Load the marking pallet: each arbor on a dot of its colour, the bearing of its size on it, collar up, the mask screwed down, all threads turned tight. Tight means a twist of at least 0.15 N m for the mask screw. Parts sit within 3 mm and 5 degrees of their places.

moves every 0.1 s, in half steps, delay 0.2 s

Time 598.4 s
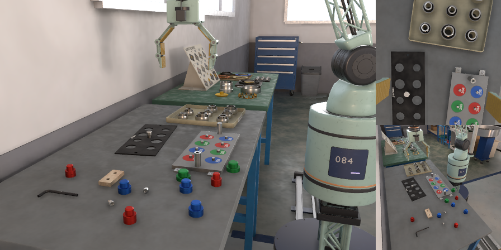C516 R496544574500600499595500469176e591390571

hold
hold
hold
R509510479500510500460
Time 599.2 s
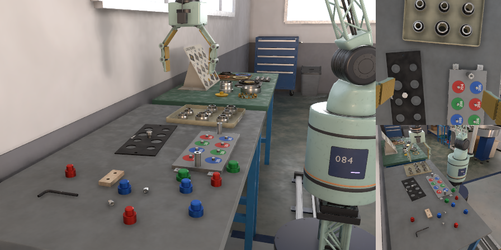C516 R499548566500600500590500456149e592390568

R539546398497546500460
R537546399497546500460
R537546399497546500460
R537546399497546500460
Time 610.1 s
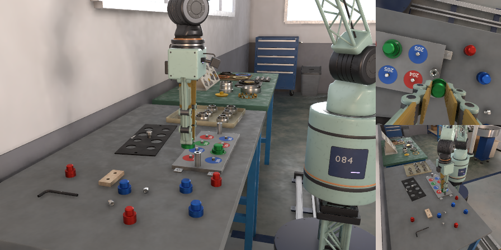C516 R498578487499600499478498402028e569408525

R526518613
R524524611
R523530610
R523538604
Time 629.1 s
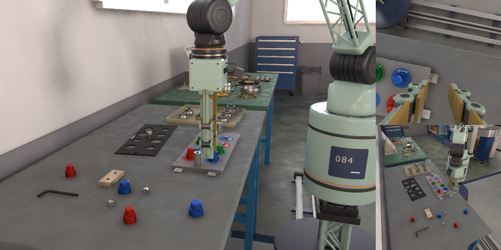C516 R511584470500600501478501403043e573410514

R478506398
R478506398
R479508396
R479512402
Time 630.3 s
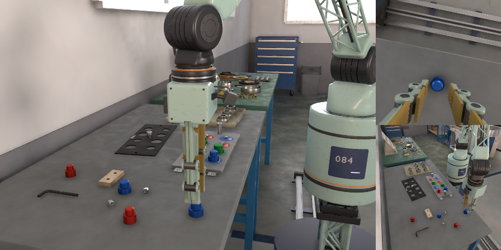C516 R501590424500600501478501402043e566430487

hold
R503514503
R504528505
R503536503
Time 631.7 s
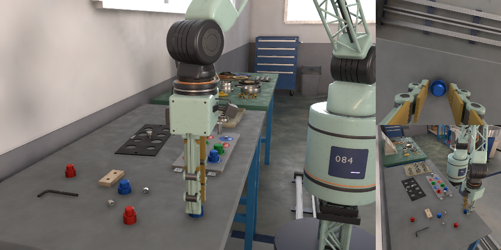C516 R502596424500600500478500402043e564433485

hold
hold
R501488504
R500468513
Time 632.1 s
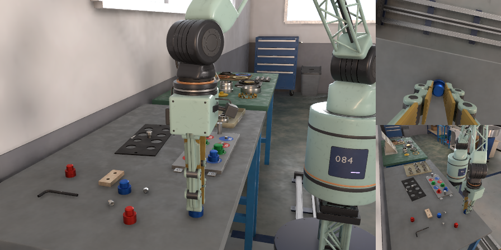C516 R502596424500600500478500402023e564433485

R500450534
R501444565
R501450594
R502458607
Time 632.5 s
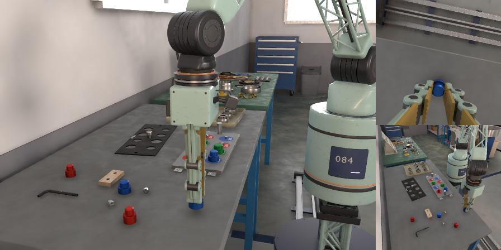C516 R502591427499600500478500402023e566428489

R502472609
R503478611
R501482612
R500486613
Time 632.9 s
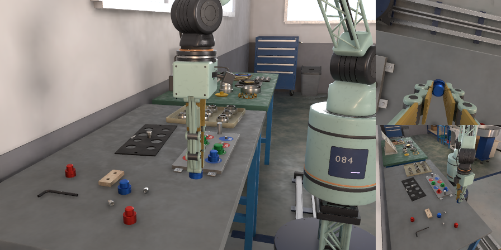C516 R503582451499600498478498403023e570415507

R500490613
R501494615
R503498614
R501502612
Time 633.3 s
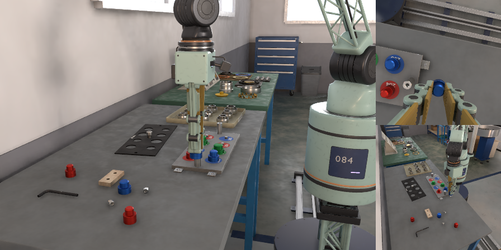C516 R503579471500600498478498403023e571409517

R501508612
R500512613
R502522609
R502532601
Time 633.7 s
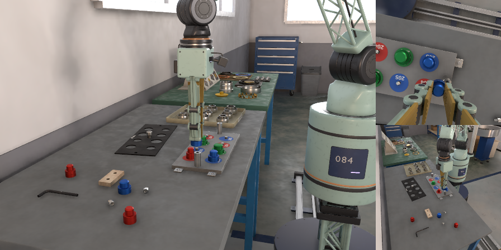C516 R504580498500600498478498402023e571404533

R501540581
R499542551
R500532524
hold
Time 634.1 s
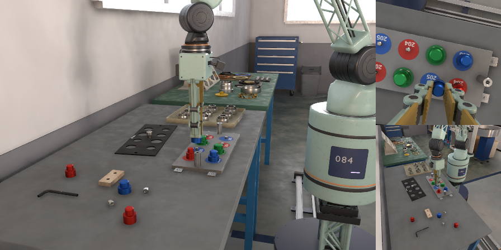C516 R504585515500600498478498403023e568404540

hold
hold
hold
R502508499
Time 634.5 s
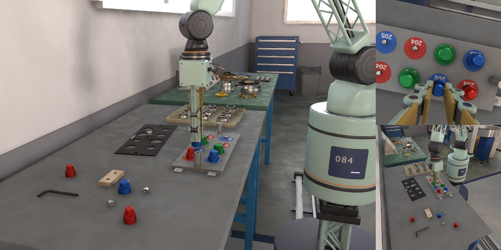C516 R504589518500600500478500402023e565406540

R502514499
R500518500
R501514502
R501512502
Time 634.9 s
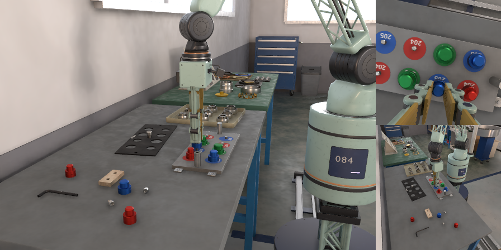C516 R504591518500600500478500402023e564407539

R500508500
R500504500
hold
hold
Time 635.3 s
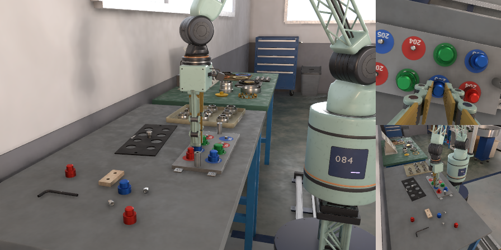C516 R504593518500600500478500402023e562408539

R500502500500500500520
hold
hold
hold
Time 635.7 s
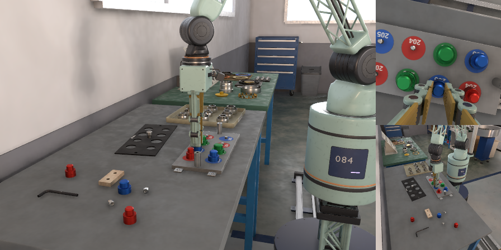C516 R504594518500600500478500402024e562408539

hold
hold
R499486498
R498464494
R487446479
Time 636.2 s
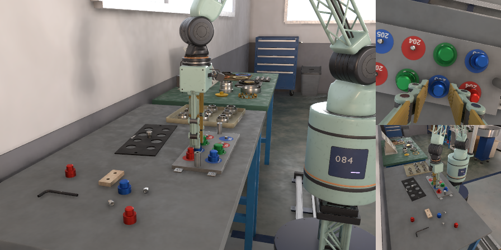C516 R504594518500600500478500402043e562408539

R468438454
R448446431
R438464416
R435484409
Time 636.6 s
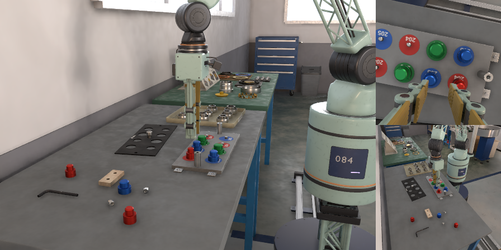C516 R500582512500600500478500402043e568405539

R433496404
R433502407
R432508406
R433512407
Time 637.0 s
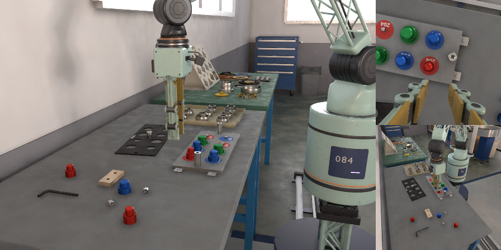C516 R485579491501600501478501403043e561413527

R433516407
R433520407
R433526407
R436528410
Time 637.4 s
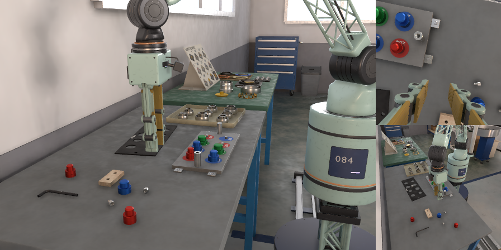C516 R473581474501600501478502403043e554421518

R438532413
R447530427
R463530448
R478522471
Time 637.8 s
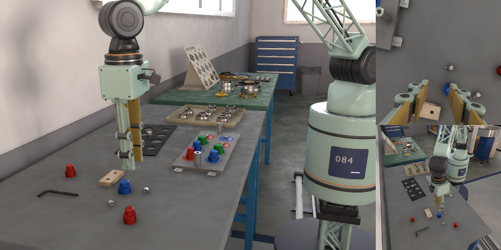C516 R460586456502600502478502403043e545436507

hold
R497502497
R500498500
hold
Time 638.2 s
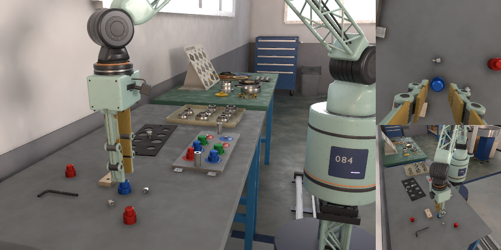C516 R456590451501600501478501402043e541443502

R500508503
R503522503
R503532503
R503534503
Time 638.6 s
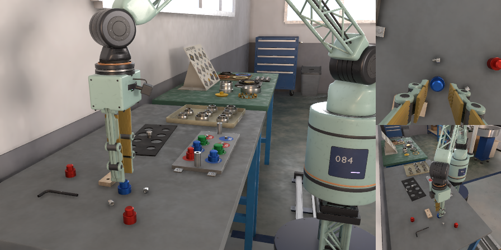C516 R456591451500600500478500402043e541442503

R501522502
R500512500
hold
hold
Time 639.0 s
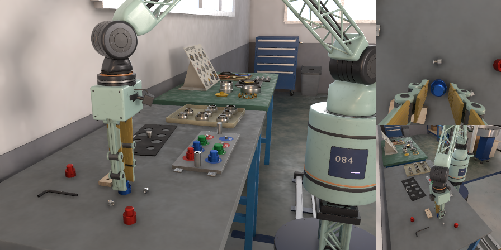C516 R457597452500600500478500402043e539444502

hold
R500500500500500500460
R500500500500500500460
R500500500500500500460
hold
R500500500500500500467
hold
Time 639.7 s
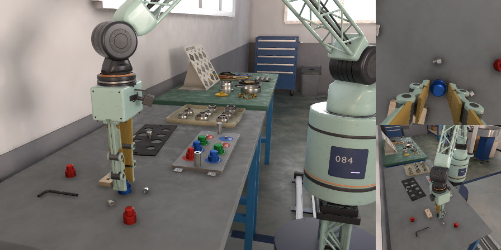C516 R456597452500600500478500402033e539445502

hold
hold
R503488503
R508470512
R523454530
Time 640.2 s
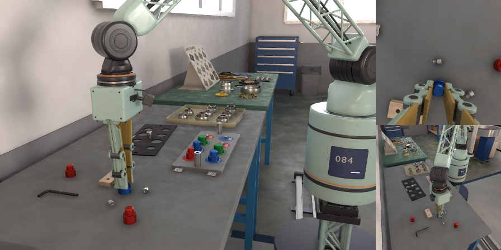C516 R456597452500600500478500402022e539445502

R544450557
R561456577
R566466586
R570476588
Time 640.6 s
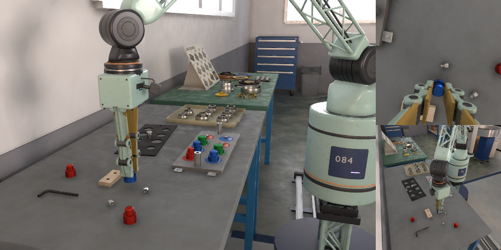C516 R461589458499600500478499403022e545436507

R570482590
R571486589
R568488589
R570490590
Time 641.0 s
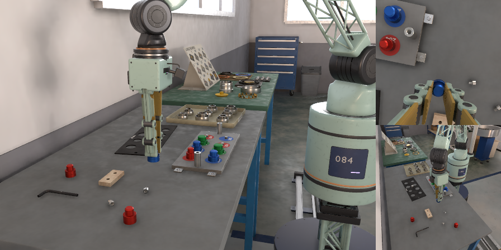C516 R475583476498600498478498403022e555420519

R570492590
R571496592
R571498592
R570500590
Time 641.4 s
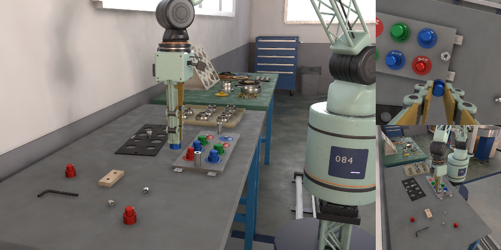C516 R490581494498600498478498403022e564410529

R568500589
R570502590
R573506591
R570510590
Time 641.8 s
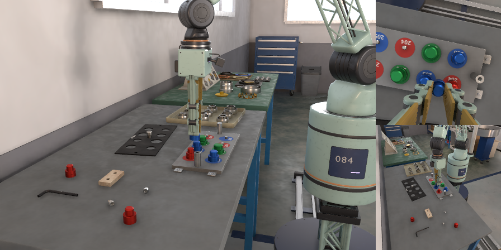C516 R504581513498600498478498403022e572402539

R568512589
R567516587
R566522583
R553526568
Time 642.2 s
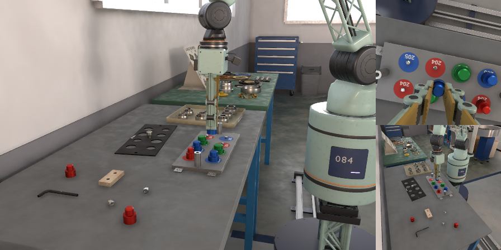C516 R521583533499600498478498402022e579396551

R536528545
R519526526
hold
hold
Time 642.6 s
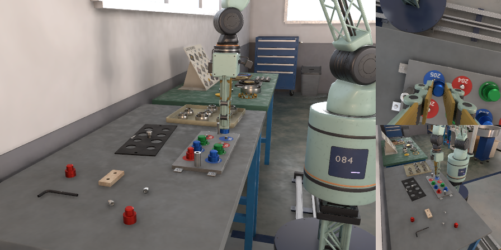C516 R530588545499600498478498403022e579396556

hold
hold
R500506500
R501514502
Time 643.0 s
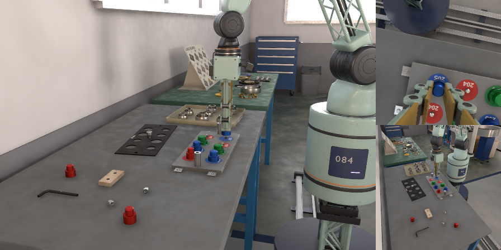C516 R531590546500600500478500402022e577397555

R501518502
R501516502
R500512500
R500508500
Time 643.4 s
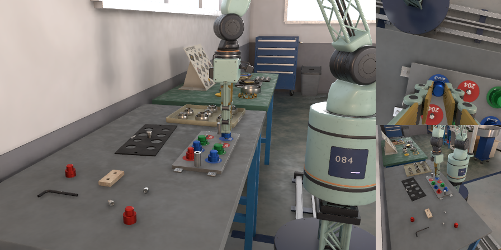C516 R531592547500600500478500402022e575398555

hold
hold
R500500500500500500515
hold
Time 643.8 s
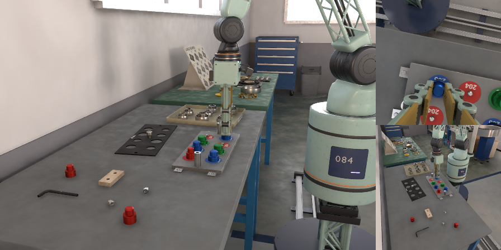C516 R531594547500600500478500402022e573399555

hold
hold
R500498500
R497480497
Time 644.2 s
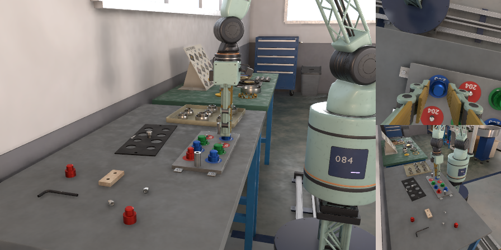C516 R531594547500600500478500402038e573399555

R488458492
R465446477
R436448463
R416460451
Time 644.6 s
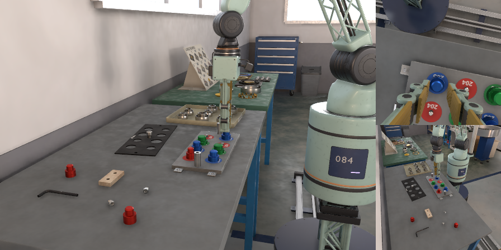C516 R530588545500600500478500402038e577397555

R408472445
R404486443
R404490443
R405496442
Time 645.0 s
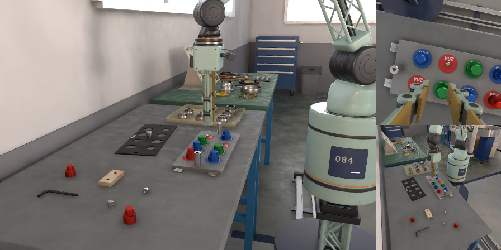C516 R513580535501600501478501403038e577397552

R405498442
R404500443
R404502443
R404504443
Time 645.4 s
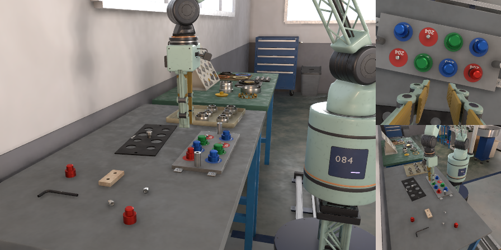C516 R493579524502600501478501403038e567404546

R404506443
R404508443
R405510442
R406512443
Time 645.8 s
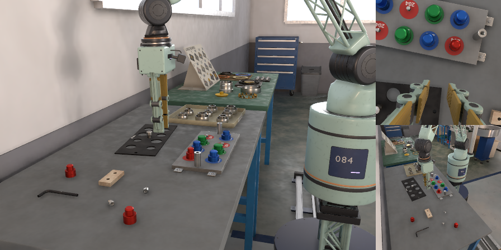C516 R473579512502600501478501403038e556413539

R406512443
R405514445
R404514443
R404516443
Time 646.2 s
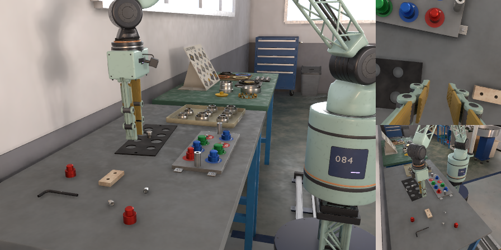C516 R454581501502600501478501403038e544425532

R405518442
R405520442
R405522445
R406524446
